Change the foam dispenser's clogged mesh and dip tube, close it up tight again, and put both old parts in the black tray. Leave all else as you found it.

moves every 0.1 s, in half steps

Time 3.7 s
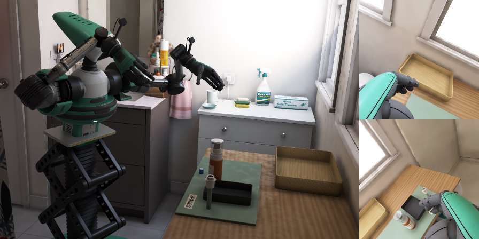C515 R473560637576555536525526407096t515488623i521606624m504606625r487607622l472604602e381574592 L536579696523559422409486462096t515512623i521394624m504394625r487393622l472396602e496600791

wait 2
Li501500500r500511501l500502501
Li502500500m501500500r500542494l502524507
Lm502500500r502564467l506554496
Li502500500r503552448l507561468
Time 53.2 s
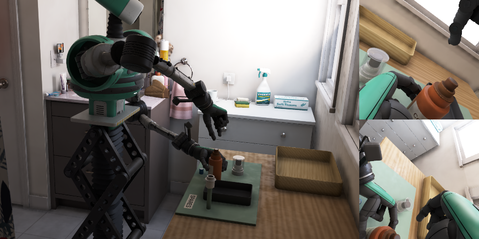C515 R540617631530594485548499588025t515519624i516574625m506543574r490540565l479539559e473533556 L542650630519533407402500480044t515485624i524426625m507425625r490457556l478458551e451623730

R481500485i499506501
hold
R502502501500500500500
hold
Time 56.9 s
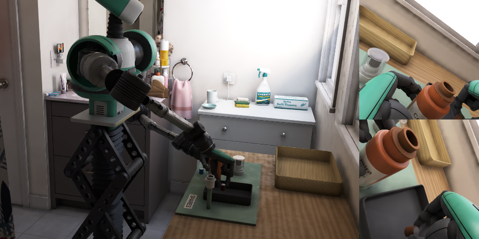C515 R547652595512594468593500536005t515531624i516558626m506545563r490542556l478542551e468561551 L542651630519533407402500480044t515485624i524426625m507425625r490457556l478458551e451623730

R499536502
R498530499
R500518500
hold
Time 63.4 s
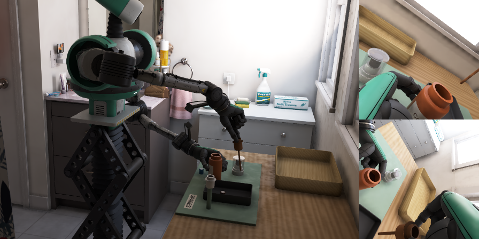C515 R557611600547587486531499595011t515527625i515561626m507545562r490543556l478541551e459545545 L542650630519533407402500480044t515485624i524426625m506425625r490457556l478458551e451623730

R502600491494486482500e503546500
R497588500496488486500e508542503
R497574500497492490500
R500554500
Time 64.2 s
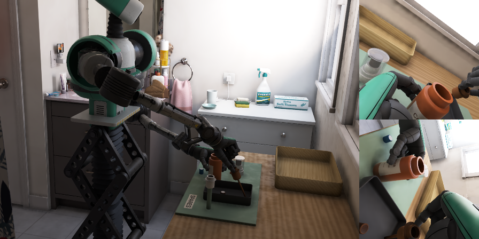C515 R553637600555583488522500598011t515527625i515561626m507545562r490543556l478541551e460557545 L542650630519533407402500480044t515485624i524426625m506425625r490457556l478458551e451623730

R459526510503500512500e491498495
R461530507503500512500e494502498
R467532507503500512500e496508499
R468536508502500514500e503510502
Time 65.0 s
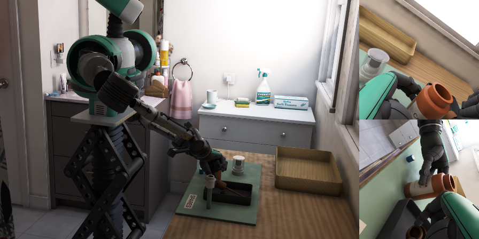C515 R539653603538592491522500598011t515527625i515561626m507545562r490543556l478541551e459561546 L542650630519533407402500480044t515485624i524426625m506425625r490457556l478458551e451622730

R486540504503500512500e508524509
R493526502e508512506
Re503504502
hold
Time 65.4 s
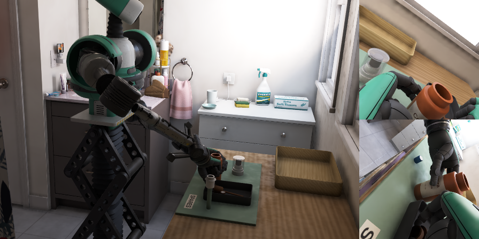C515 R537658604533594492522500598011t515527625i515561626m507545562r490543556l478541551e460564547 L542650630519533407402500480044t515485624i524426625m506425625r490457556l478458551e451622730

Rt503518494i503481493
Rt502514496i502486495
Rt501505499i501495499
R500502500500498500500t499500500i500501500
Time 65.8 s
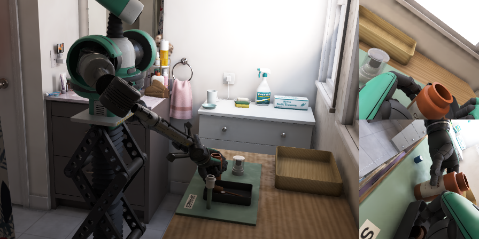C515 R537658604534594492522500598012t515526624i515561626m507545562r490543556l478541551e460564547 L542650630519533407402500480044t515485624i524426625m506425625r490457556l478458551e451622730

Rt500499500i500501500
Rt500498500i500502500
Rt500498500i499502500
R502496501500502500500t500495500i499507499m500500502r500499501l500499501
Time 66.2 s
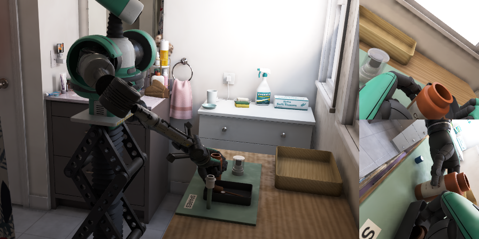C515 R537659604534594493521500598015t515524625i515564626m507545562r490543556l478541551e460565547 L542650630519533407402500480044t515485624i524426625m506425625r490457556l478458551e451623730

R502478501500504500500t501491500i500512499r500500503l500499504
R502456501500506500500t500487500i500515499m500499507r500499505l500499503
R501432498502510501500t500489500i500513500r500497505l501499506
R500414497500516503500t500494500i500508500m499500506r500498505e486436486
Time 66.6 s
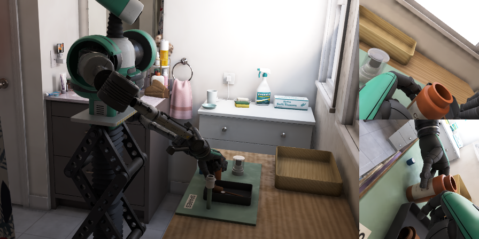C515 R537650604533594491526500597034t515512625i515579625m507544568r490542561l478540555e459559545 L542650630519533407402500480044t515485624i524426625m506425625r490457556l478458551e451622730

R498408486500520503500t500499500m499500505r500499504l501499504
R496412469500522503500m500500504e449466477
R489428446500522503500r500500502e433486475
R486444425502522501500r500500502e425488476
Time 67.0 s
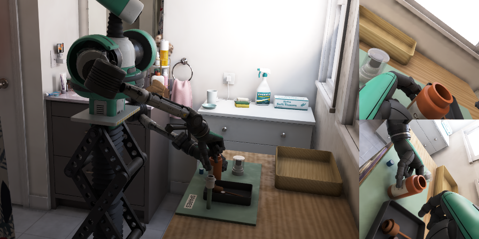C515 R535631597530594486541500591037t515511625i515582625m506544573r490540565l479539559e449550541 L542650630519533407402500480044t515485624i524426625m506425625r490457556l478458551e451622730

R482456417502520501500m500500501
R483462418500518503500
R488472434499516502500 Lt504456485
R493480454499512502500
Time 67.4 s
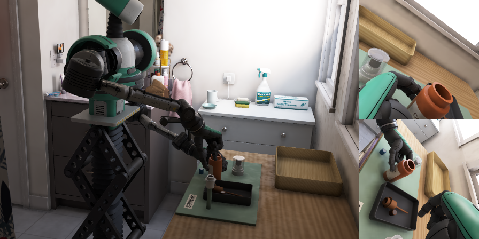C515 R531623580527595483553500585037t515511625i515582625m506544574r490540566l479539559e434549538 L542650630519533407402500480044t515485624i524426625m506425625r490457556l478458551e451623730

R496490476
hold
R501500498
hold
R502502501t500502500i500497500
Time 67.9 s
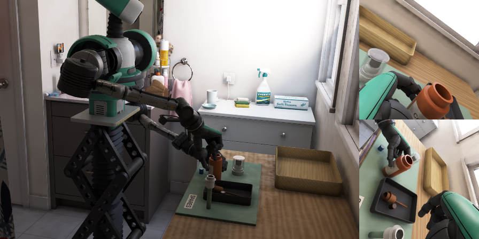C515 R531622577526595482555500583037t515511625i515582625m506544574r490540566l479539559e432550537 L542650630519533407402500480045t515485624i524426625m506425625r490457556l478458551e451623730

R501516498t500504500i500495500
R502534497i500495500
R505544497t500504500i500495500
R507546495t500504500i500495500
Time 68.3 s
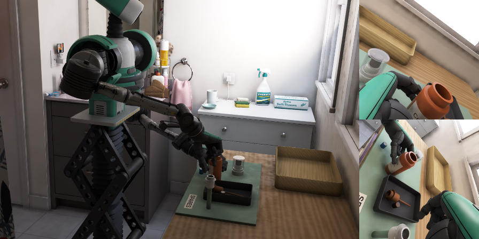C515 R531628576526595482555500583031t515515625i515577625m506544574r490540566l479539559e435551538 L542650630519533407402500480045t515485624i524426625m506425625r490457556l478458551e451623730

R507540495t500504500i500495500
R507530495t500504500i500495500
R504516498t500504500i500495500
Rt500505500i500495500
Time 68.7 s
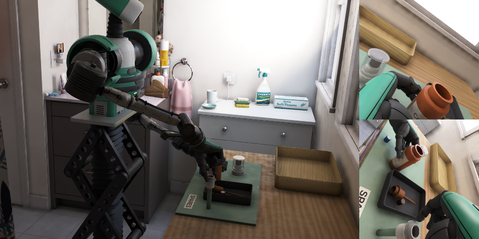C515 R533635575526595482555500583023t515519625i515571625m506544574r490540566l479539559e438552538 L542650630519533407402500480045t515485624i524426625m506425625r490457556l478458551e451623730

Rt500505500i500495500
Rt500505500i500495500
Rt500505500i500494500
Rt500505500i500494500
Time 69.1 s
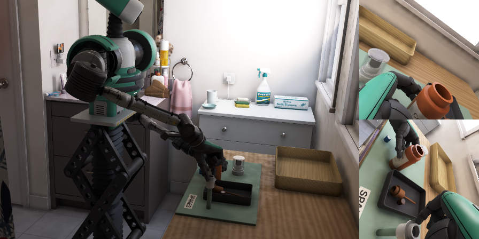C515 R533635575526595482555500583014t515525625i515565626m506544574r490540566l479539559e438552538 L542650630519533407402500480045t515485624i524426625m506425625r490457556l478458551e451623730

Rt500506500i500494500
Rt500504499i500496499
Rt501510497i502490496m500500498r500500498l500500499
Rt502516495i503484494m500500497r500500497l501500497
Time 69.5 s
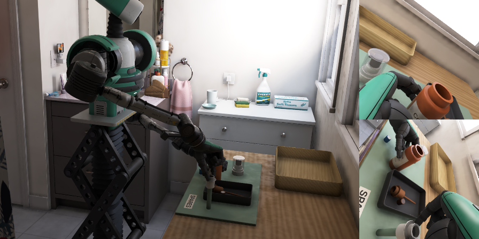C515 R533635575526595482555500583012t515527625i515563626m506544574r490540566l479539559e438552538 L542650630519533407402500480045t515485624i524426625m506425625r490457556l478458551e451623730

Rt502518495i503483494
Rt501518495m500500497r500500497
R500496500m500500497r500500497l501500498
R501478498m500500497l500500498e496492499
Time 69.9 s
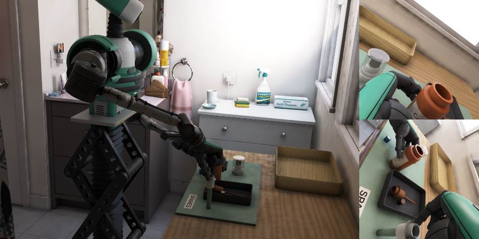C515 R533634576526595482555500583011t515528624i516563625m507544570r490540562l479539556e437552538 L542650630519533407402500480045t515485624i524426625m506425625r490457556l478458551e451623730

R501454498i503482494m500500497r500500497l500500498e487484497
R500428500m500500497l500500498e477482497
R500408500
R503396500m500500497r500501497l500501498
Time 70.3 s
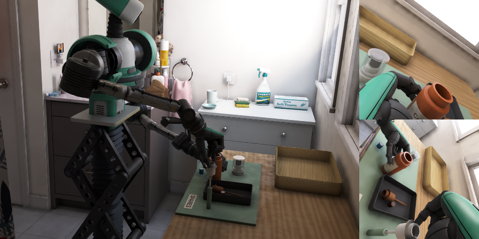C515 R533620575527595482555500583011t515528624i516563626m507544567r490540559l479539553e433549538 L542650630519533407402500480045t515485624i524426625m506425625r490457556l478458551e451622730

R502398507
R507410533t502517495m500500497
R512430563
R514462588500500500500m500501498r499501499l500501499e545472508
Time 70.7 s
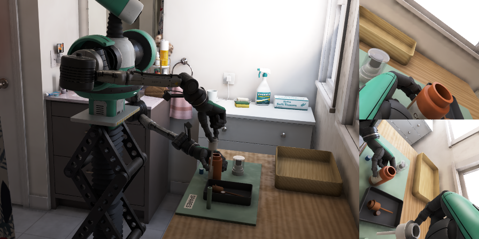C515 R534601582527595482555500583011t515528624i516563626m507544563r490541557l479540552e433545538 L542650630519533408402500480045t515485624i524426625m506425625r490457556l478458551e451622730

R517486601
R519496605
R518498606r500502499l500501500
R515498606e577476528
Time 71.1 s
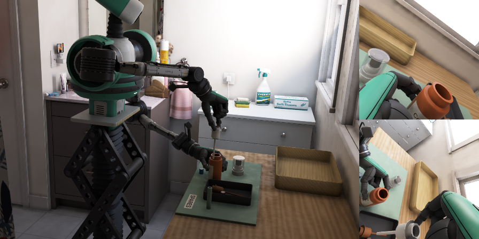C515 R538599605526595482555500583011t515528624i516563626m507545562r490542556l478541551e448540541 L542650630519533407402500480045t515485624i524426625m506425625r490457556l478458551e451623730

R516498605e580470538
R516504599
R514518585
R507540552
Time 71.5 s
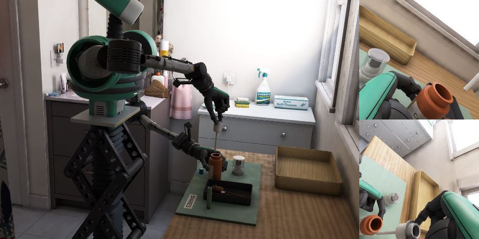C515 R541600626526595482555501583011t515528624i516563626m507545562r490543556l478542551e465535550 L542650630519533407402500480045t515485624i524426625m506425625r490457556l478458551e451623730

R502562520
R499574502
R500574497 Lt502456485
R500566497e512526504
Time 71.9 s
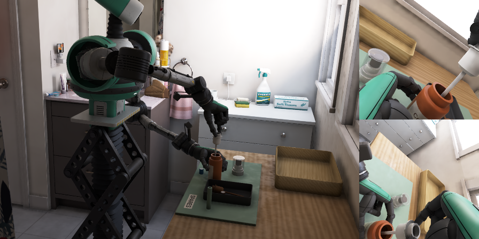C515 R541615628526595482555500583011t515528624i516563626m507545562r490543556l478542551e469542551 L542650630519533408402500480045t515485624i524426625m506425625r490457556l478458551e451623730

R500552500t503517495e509522507
R500528500
R500510500
hold
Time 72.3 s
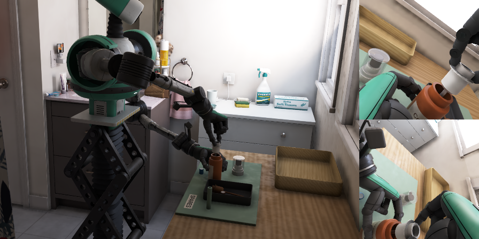C515 R541622628527595482555500583011t516528624i516563626m507545562r490543556l478542551e471545552 L542650630519533407402500480045t515485624i524426625m506425625r490457556l478458551e451623730

hold
R500502500
R503506500
R503510500
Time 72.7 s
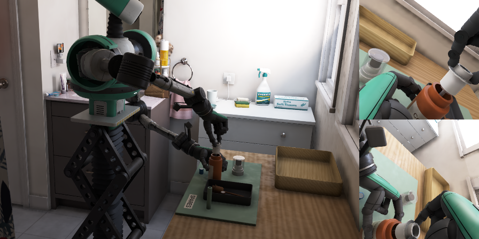C515 R542623628527595482555500583011t516528624i516563626m507545562r490543556l478542551e471546552 L542650630519533407402500480045t515485624i524426625m506425625r490457556l478458551e451623730

R500514500
R500512500
R500508500
R500508500
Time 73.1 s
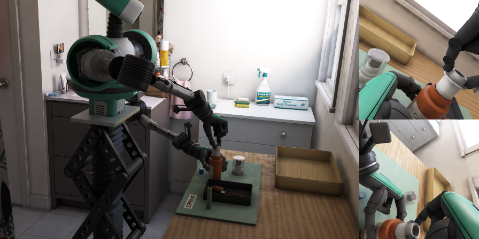C515 R542626628527595482555500583011t516528624i516563626m507545562r490543556l478542551e471547552 L542650630519533407402500480045t515485624i524426625m506425625r490457556l478458551e451623730

R501510498
R501514498
R500520500
R499524502
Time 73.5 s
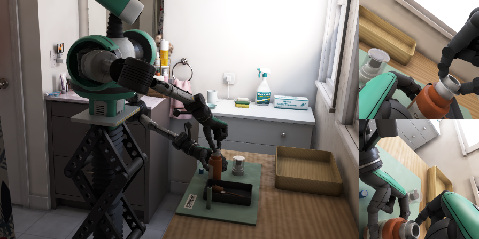C515 R542629628527595482555500583011t516528624i516563626m507545562r490543556l478542551e472549553 L542650630519533407402500480045t515485624i524426625m506425625r490457556l478458551e451623730

R499522502
R500514500
R500508500
hold
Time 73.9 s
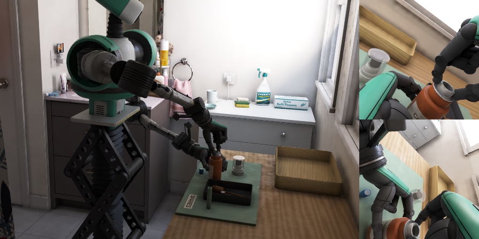C515 R542632628527595482555500583011t516528624i516563626m507545562r490543556l478542551e472552553 L542650630519533407402500480045t515485624i524426625m506425625r490457556l478458551e451623730

hold
R501502498502498501500t502512497i502486496 Lt501465491i498517496m500516496
Rt500504499i500495499 L500502500500498500500t500488499i499506499m500506499
Rt500499500i500501500 Lt500501500i500499500m500499500
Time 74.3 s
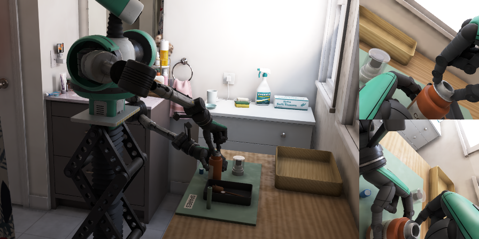C515 R542632628527595483555499584012t516527624i516563626m507545562r490543556l478542551e472551553 L542651630520533408402500479046t515486625i524425625m507425625r490457556l478458551e451623729

Rt500499500 Lt500501500i500499500
Rt500498500i500502500 Lt500501500i500498500m500498500
R502498501t500498500i500502500 Lt499501500i500498500m500498500
R500482500500502500500t500494500i500507500m500499502r500499501l500499501 Lt499505499i500495500m500495500r500501501l500501501
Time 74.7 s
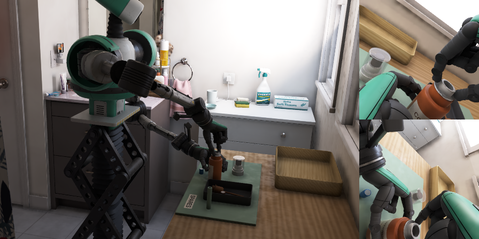C515 R542632628526595483555500584015t516525624i516566626m507545562r490543556l478542551e472551553 L542651630520533408402500479051t515488625i524422625m507422625r490457556l478458551e450623729

R499466504500504500500t500490500i500513500m500499506r500499502l500500503 L500496503500502500500t500508499i500490500m500490500r500500503l500500503
R486466527500506503500t499493500i499510500r500498506l500499504 L499488524t500511500i500486500m500486500r500501504l500501504
R471476553503508505500m500500506r500499504l501497504e517494514 L496482550t500508500r500503505l501502506
R461492571503508505500m499500506r500498506l501498505 L492476575r500502506
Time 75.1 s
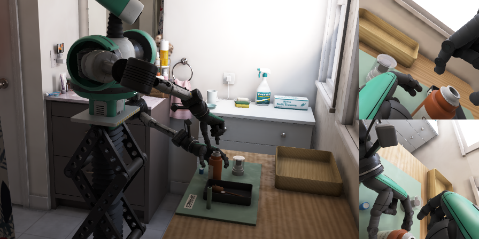C515 R538626636523596484559499581028t515517624i515577626m507544569r490541561l478539556e473549554 L541648637519533408402500480076t515499624i524408626m507408626r490460561l478460557e451621735

R459506577503510505500r500499505 L491472592t500501500l500500502
R459528575503510505500m500499504 L490470599t500499500r500499503l500500502
R467548561503510505500i500499500m500500502r500500502l501500502 L490468597t500499500r500500502
R477568538506510505500m500500501r500500501 L491468595
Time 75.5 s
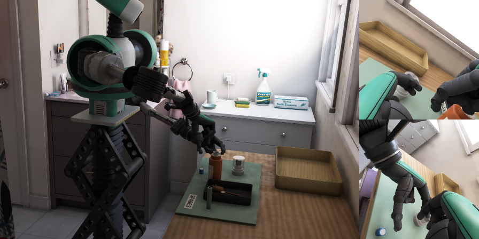C515 R530634651518597485565500576028t515517624i515577626m506543574r490540565l479539559e481557561 L539642659519533408402500480076t515499624i524408626m507407625r490460566l478460559e448613755

R489578517506510505500e508552519 L491470592
R498568503503508502500 L493476573
R500546500502504501500 L495482552
R498524499 L497490526
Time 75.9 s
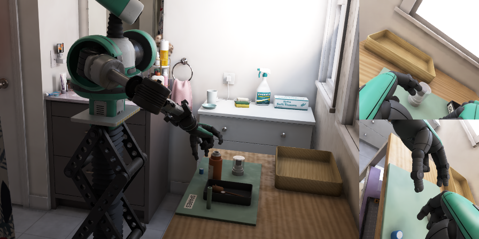C515 R529646652515598486569500573028t515517624i515576626m506544574r490540566l479539560e482566565 L538637673519533408402500480076t515499624i524408626m507407625r490460566l478460559e444604767

L499498507
R501500498
L500500500
hold
hold
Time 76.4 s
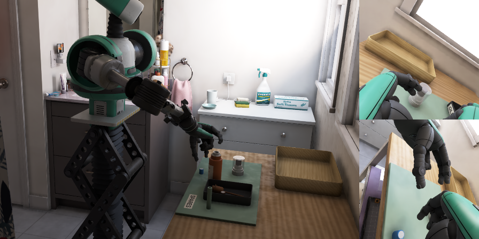C515 R529647651515598486568500573028t515517624i515576626m506544574r490540566l479539560e482567565 L538637673519533408402500480076t515499624i524408626m507407625r490460566l478460559e444603768

R500516500t500505500i500494500
R500532500500502500500
R501542498t500505500i500493500
R504544498t500504500i500493500
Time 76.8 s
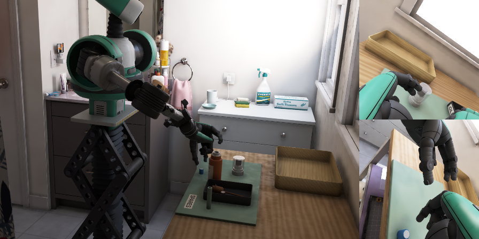C515 R529653651515598486569500572021t515521624i515571626m506544574r490540566l479539560e481571566 L538637673519533408402500480076t515499624i524408626m507407625r490460566l478460559e444603768

R502540497t500504500i500493500
R502530497t500504500i500493499
R502516497t500504500i501492500e503502505
Rt500504500e505496504
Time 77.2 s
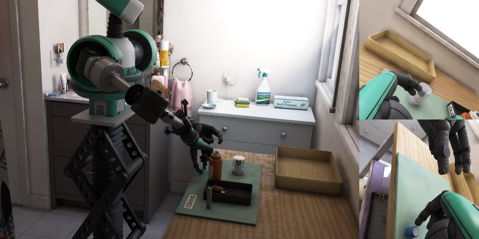C515 R530659651515598486569500572012t515526624i515562626m506544574r490540566l479539560e481574567 L538637673519533408402500480076t515499624i524408626m507407625r490460566l478460559e444603768

Rt500505500i501495500
Rt500505500i501493500
Rt500501500i500497499
Rt500507498i501490497m500500499r500500499l500500499
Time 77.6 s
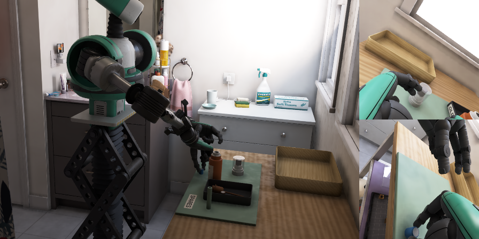C515 R530659651515598486569500572007t515529625i516558627m506544574r490540566l479539560e481574568 L538637673519533408402500480076t515499624i524408626m507407625r490460566l478460559e444603768

Rt501514496i502485494m500500497r500500497l500500497
Rt502519494i503483493
Rt502518494m500500497r500500497l501500497
Rt502519494i503482493m500500497r500500497l501501497
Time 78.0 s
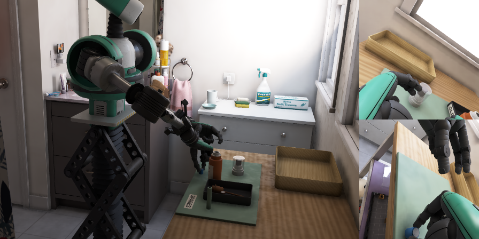C515 R530659651515598486569500572006t515530624i516557626m506544571r490540563l479539557e481574568 L538637673519533408402500480076t515499624i524408626m507407625r490460566l478460559e444603768

R500496500t501511497i502488496m500500497
R500476500t501508498i502491497m500500497r500500497l500500498
R500452500m500500497r500500497l500500498
R502424494i501490497m500500497l500500498
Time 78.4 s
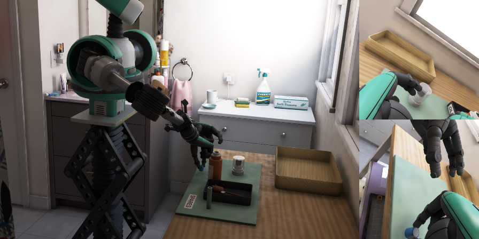C515 R530654651515598486569500572006t515529624i517557626m506544568r490540559l479540554e481571566 L538637673519533408402500480076t515499624i524408626m507407625r490460566l478460559e444603768

R508406486t501509498m500500497r500501498l500501498
R513398477t501510498m500500497e494428472
R518402468499500502500t502512497i502488496m500501498l500501499e488424470
R524408457t502514496i502487495m500501498r499501499l500501499e478434467
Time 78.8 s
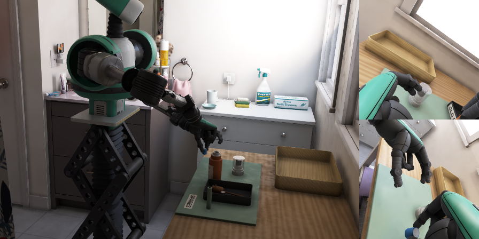C515 R532633646515598486569500572007t515529624i516557626m506544564r490541558l479541552e480557560 L538637673519533408402500480076t515499624i524408626m507407625r490460566l478460559e444603768

R528418448t502516495i503485494e470440466
R534448435t502517495i503483493r500501499
R538482426t501515496i502485495r500501499
R530510442t501510498i500490497
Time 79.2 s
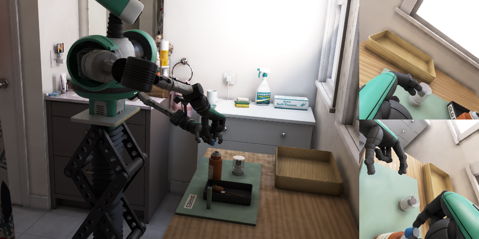C515 R539622633515598486569500572006t515530624i517557626m506545563r490542556l478541551e473548553 L538637673519533408402500480076t515499624i524408626m507407625r490460566l478460559e444603768

R518522468t501509498i500491497r500501499
R506520487i502489497r500501500
Ri502490497
hold
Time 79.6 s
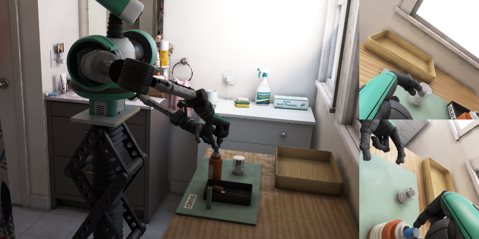C515 R541625628515598486569500572007t515529624i516557626m506545563r490543556l478541551e471550552 L538637673519533408402500480076t515499624i524408626m507407625r490460566l478460559e444603768

Rm500500501
hold
R502500504
R504502508
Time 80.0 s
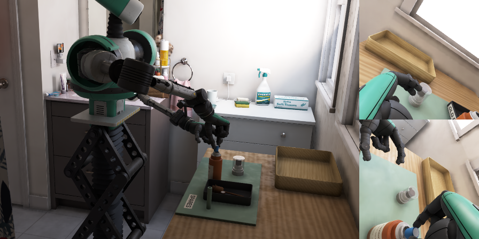C515 R541625628515598486569500572007t515529624i516557626m506545564r490543556l478541551e472550553 L538637673519533408402500480076t515499624i524408626m507407625r490460566l478460559e444603768

hold
R502502501
R500504500
R500506500
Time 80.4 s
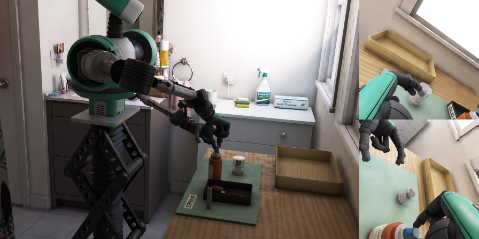C515 R542626629515598486569500572007t515529624i516557626m506545564r490543556l478541551e472550553 L538637673519533408402500480076t515499624i524408626m507407625r490460566l478460559e444603768

R500508500
R500508500
R500508500
R500508500
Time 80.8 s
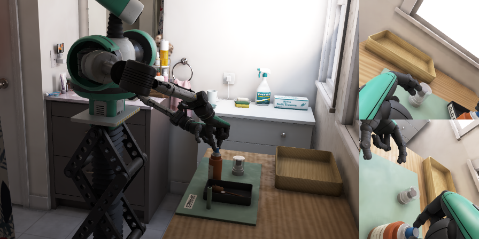C515 R542628629515598486569500572007t515529624i516557626m506545564r490543556l478541551e473551553 L538637673519533408402500480076t515499624i524408626m507407625r490460566l478460559e444603768

R500508500
R499506502t503509498
hold
hold
